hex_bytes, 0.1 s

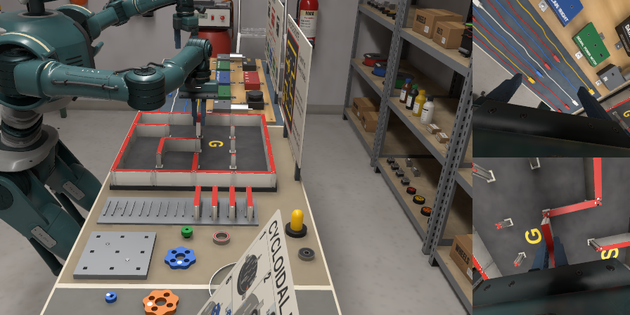R -96 514 1265, 0 100 -8, -100 0 -2, 11. L -177 410 1724, 0 100 0, 59 0 -81, 110. Base. Camera 1448, 1 45 90, 100 -3 0

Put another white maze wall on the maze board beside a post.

7F680481A8147D4804FFE800800800800800800000800800800
